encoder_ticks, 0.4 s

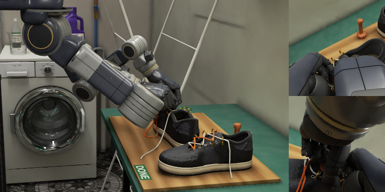R joints 20 54 -103 111 -10 -107 106, 460 -40 103, 46 -1 -89, 84 -33 43, 0, tips 17 39 107, 19 51 108, 7 44 66, -10 40 59, -21 40 53. L joints 15 34 -55 106 14 -90 53, 466 -11 103, -6 -27 -96, -100 3 5, 0, tips 17 -39 107, 19 -51 109, 6 -45 63, -10 -43 56, -22 -42 51. Torso joints 584. Base. Camera 68 -1384 526, 22 94 -25, 98 -22 3
2275,2667,873,3315,1929,830,3251,0,17,39,107,19,51,108,7,44,66,-10,40,59,-21,40,53,2213,2433,1427,3255,2211,1025,2648,0,17,-39,107,19,-51,109,6,-45,63,-10,-43,56,-22,-42,51,584,0,0,2048

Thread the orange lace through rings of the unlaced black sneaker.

2271,2670,877,3320,1931,820,3244,1,18,47,102,21,43,102,7,45,63,-10,42,56,-21,41,51,2257,2428,1426,3264,2279,1079,2524,5,18,-31,106,18,-63,108,6,-45,72,-10,-41,62,-22,-40,56,584,0,0,2048
